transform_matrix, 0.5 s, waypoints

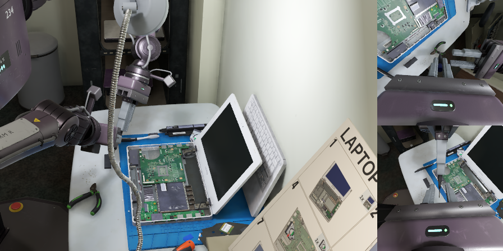R 360 14 167, 15 73 -67, 99 -12 9, 26. L 372 71 166, -13 -63 -77, -16 -75 64, 11. Base. Camera 718 -893 916, -14 79 -59, 98 21 4
right matrix: 0.012 0.989 0.146 0.360 0.675 -0.115 0.728 0.014 0.737 0.089 -0.670 0.167; gripper: 0.026
left matrix: 0.978 -0.165 -0.131 0.372 -0.210 -0.750 -0.627 0.071 0.006 0.641 -0.768 0.166; gripper: 0.011
base: 0.000 0.000 0.000

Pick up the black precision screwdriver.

right matrix: -0.431 0.896 0.106 0.361 0.741 0.285 0.608 -0.024 0.514 0.340 -0.787 0.164
left matrix: 0.974 -0.205 -0.095 0.394 -0.226 -0.876 -0.427 0.114 0.004 0.438 -0.899 0.163; gripper: 0.000
